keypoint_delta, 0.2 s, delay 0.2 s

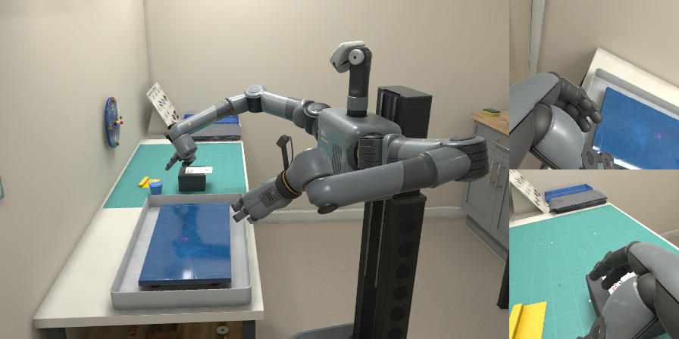R -328 641 1826, -59 72 36, 51 -1 86, 77, tips 17 0 123, 28 93 125, 6 93 125, -13 40 67. L -11 464 1024, -20 57 80, 81 -36 46, 36, tips 17 -20 123, 26 -73 125, 6 -73 125, -13 -41 66. Base. Camera 764, 0 34 94, 100 0 0

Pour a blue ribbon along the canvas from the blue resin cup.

R502499501502500504497500496t500500501i500500500m500500500r500500500 L500499501498502497505499502t500500500i500500500m500501500r500500500 B523501553
